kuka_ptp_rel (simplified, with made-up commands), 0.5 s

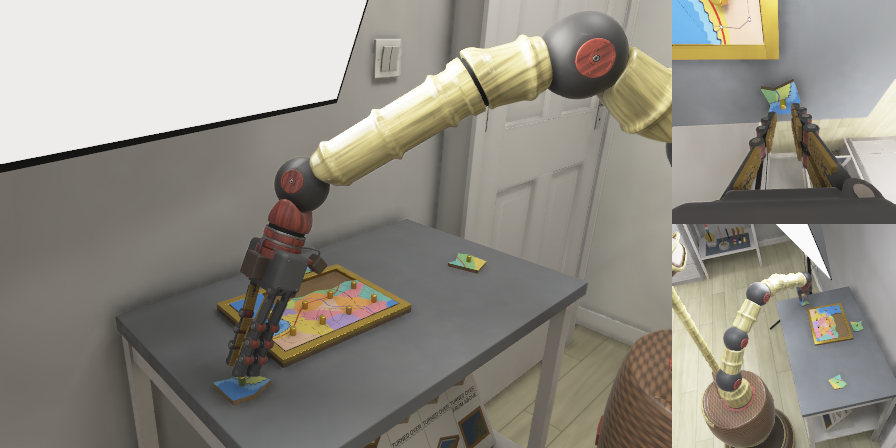R joints -29 34 16 73 27 42 -63, 673 451 56, 11 41 -91, -96 27 0, 24. Torso joints 120. Base. Camera 188 941 529, 51 -78 -35, -84 -55 1

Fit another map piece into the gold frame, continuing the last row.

PTP_REL {A1 -0.03, A2 0.48, A3 0.70, A4 0.19, A5 0.72, A6 -1.24, A7 -0.94}
